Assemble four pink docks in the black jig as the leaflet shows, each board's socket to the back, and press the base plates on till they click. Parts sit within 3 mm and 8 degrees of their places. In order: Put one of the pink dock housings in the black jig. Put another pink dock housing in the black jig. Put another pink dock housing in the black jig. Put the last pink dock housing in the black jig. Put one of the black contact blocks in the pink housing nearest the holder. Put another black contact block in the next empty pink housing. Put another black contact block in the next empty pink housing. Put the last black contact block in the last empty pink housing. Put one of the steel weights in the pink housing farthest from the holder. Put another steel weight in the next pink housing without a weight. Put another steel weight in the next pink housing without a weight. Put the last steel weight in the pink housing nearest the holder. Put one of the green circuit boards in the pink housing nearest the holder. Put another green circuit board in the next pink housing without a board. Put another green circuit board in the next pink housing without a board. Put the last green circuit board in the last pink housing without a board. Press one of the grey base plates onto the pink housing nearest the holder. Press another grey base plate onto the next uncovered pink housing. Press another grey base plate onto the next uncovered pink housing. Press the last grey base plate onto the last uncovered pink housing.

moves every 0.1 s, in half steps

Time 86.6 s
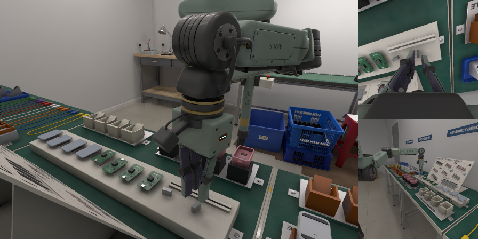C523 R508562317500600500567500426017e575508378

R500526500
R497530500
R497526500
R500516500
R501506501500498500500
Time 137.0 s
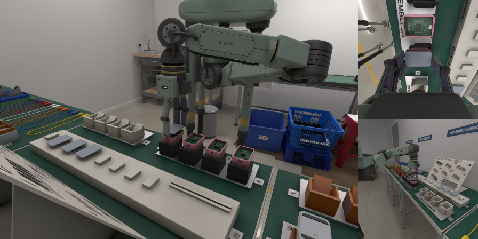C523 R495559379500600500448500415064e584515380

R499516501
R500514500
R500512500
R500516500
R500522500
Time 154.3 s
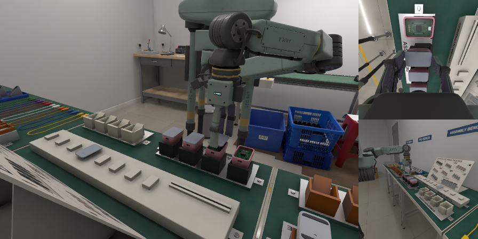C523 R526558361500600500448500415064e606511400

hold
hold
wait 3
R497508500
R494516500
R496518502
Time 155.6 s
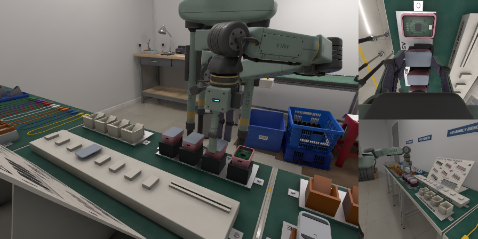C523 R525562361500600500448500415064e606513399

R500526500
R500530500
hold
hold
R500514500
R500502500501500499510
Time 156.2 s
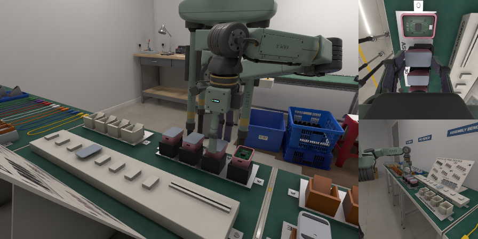C523 R525562361500600500448500415064e606513399

R500498500501500499509
hold
hold
R499498499
R489486500
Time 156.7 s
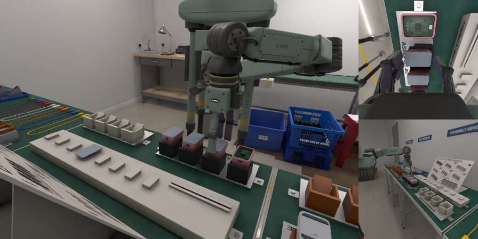C523 R525562361501600500448501415073e606513399

R472476501
R435476502
R400486505500502500500
R380496506
R374500506499502501500
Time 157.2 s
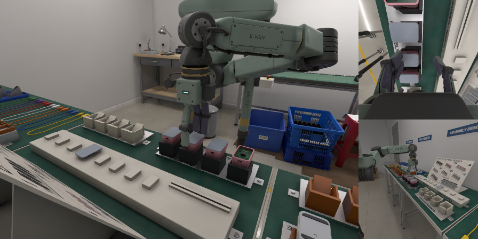C523 R505557362501600501447501415073e591507388

R374500506499502501500
R374500506
R371500506499502501500
R373500505
R373500505500502503500
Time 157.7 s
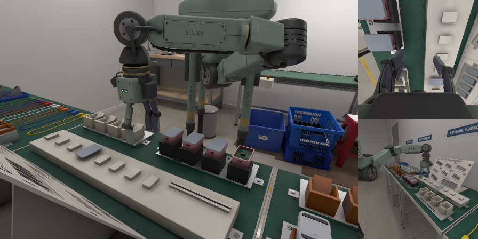C523 R472557364501600500446501416073e561503375

R371502506500502503500
R377502506499502501500
R386504506
R410514503499502501500
R438524500
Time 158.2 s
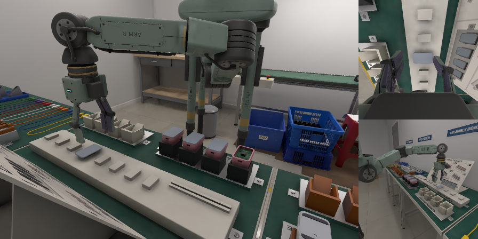C523 R441558366501600501444501417073e531504372

R466524498
R487518499
R499512499
hold
hold
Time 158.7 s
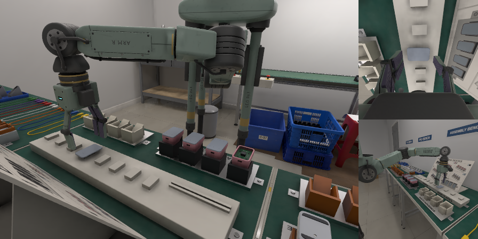C523 R437562366500600500444500417073e526507372

hold
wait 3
R500508500
R500518500
R500528500
R500530500
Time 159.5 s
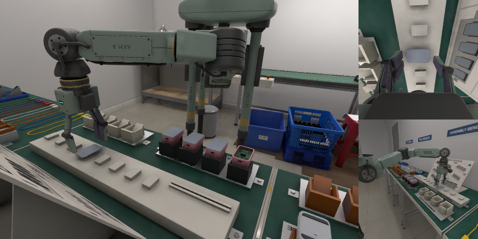C523 R437566366500600500444500417073e527508371

R500524500
R500516500
R500508500
hold
hold
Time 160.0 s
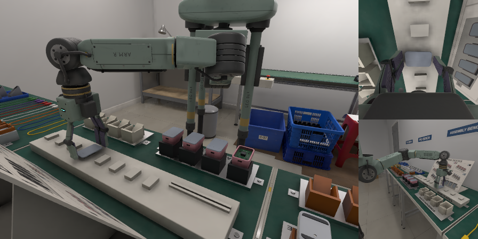C523 R437570366500600500444500417073e527510371

R500500500500500500483
hold
hold
hold
hold
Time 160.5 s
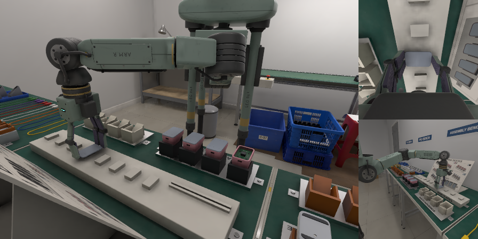C523 R437570366500600500444500417064e527510371

hold
hold
hold
hold
R500500500500500500490
hold
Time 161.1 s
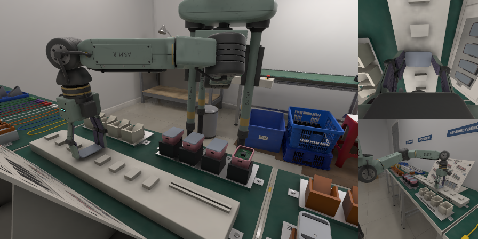C523 R437570366500600500444500417064e527510371

hold
hold
hold
R500482500
R503462500
R513442498
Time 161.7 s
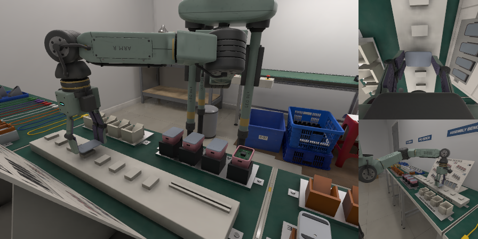C523 R437564366500600500444500417063e527508371

R531436496
R569452490
R603476486500498500500
R621492484
R627500484
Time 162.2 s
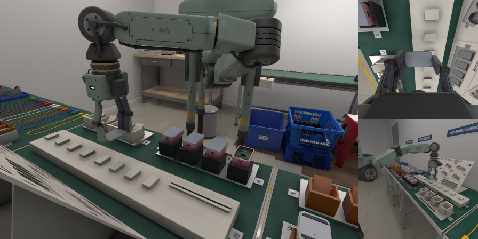C523 R460555362499600499445499417063e547503373

R630502484501498499500
R630502484
R630500484
R627502484501498499500
R628502485
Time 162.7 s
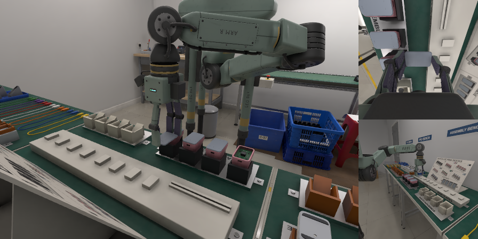C523 R494556358499600499446499416063e578505381

R627502484501498499500
R628500482
R628500482
R624502484501498499500e575514566
R614502486
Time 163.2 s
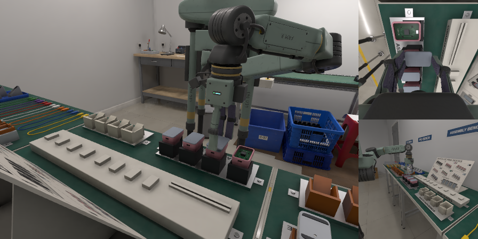C523 R527556353499600500447500415063e602510397

R596502488
R569504490
R541510494
R521512498
R508508500
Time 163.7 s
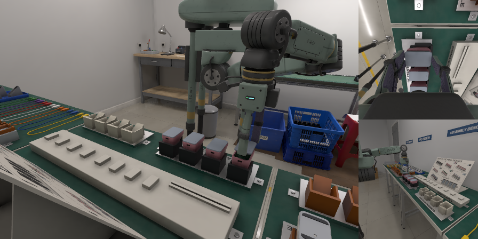C523 R541558352500600500447500415063e611514406

R501502499
hold
hold
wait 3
R497508500
R493516502
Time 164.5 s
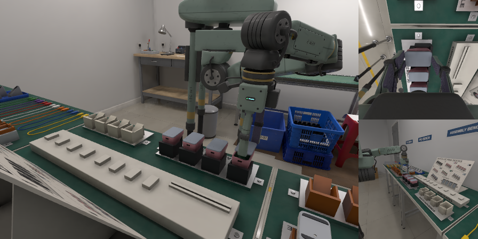C523 R541558351500600500447500415063e611514406

R496518502
R499514501
R500514500
R500514500
R500516500
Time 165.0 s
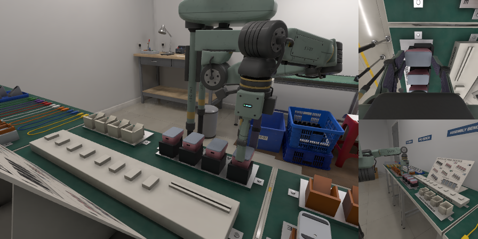C523 R540562352500600500447500415063e611515405

R500522500
R500526500
R500530500
R500530500
hold
hold
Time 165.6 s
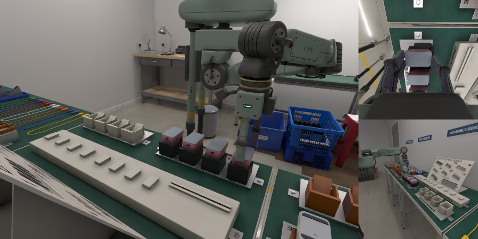C523 R540562352500600500447500415064e611516405

R500514500
R500502500501500501510
R500500500500500500509
hold
hold
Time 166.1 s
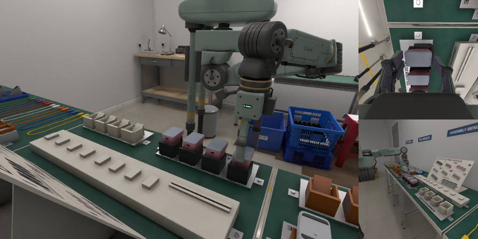C523 R540562352500600500447500415073e611516405

R500496500
R500480500
R500460500500500500540
R500438500500500500540
R501420501500500500540
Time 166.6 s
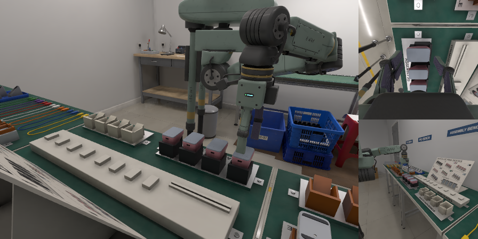C523 R540554352500600500447500415078e610512406

R505414510501500501540
R511416518501500499535
R515430522
R515442525500500500500
R514462521
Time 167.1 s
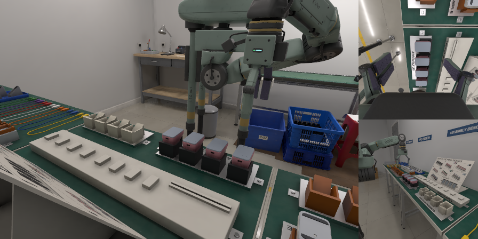C523 R543533356500600500447500415119e609503410

R509480514
R503492506
hold
R500500500
hold
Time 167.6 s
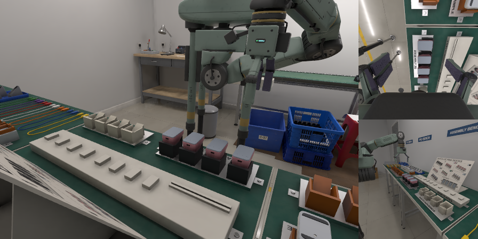C523 R544531358500600500447500415120e610502411

hold
hold
hold
hold
hold
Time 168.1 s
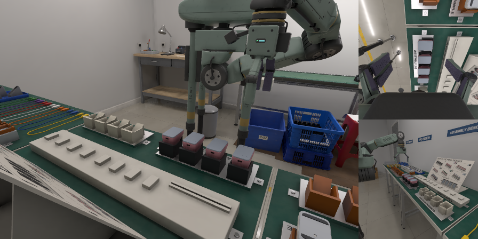C523 R544531358500600500447500415120e610502411

done
